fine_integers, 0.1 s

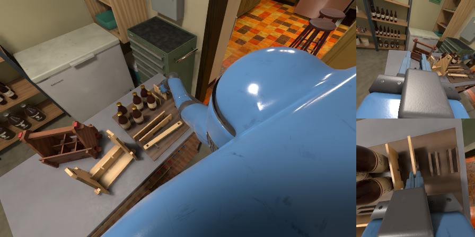R 668 -505 84, 50 0 -87, 0 -100 0, 5. L 270 402 445, 96 -24 -13, -24 -97 5, 26. Base. Camera 79 -50 878, 37 -39 -84, -72 -69 0
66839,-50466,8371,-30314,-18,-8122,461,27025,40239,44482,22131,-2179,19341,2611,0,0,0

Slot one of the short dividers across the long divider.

66776,-50394,9884,-30303,-8,-8125,29,26991,40254,44483,22128,-2179,19343,2611,3,17,1
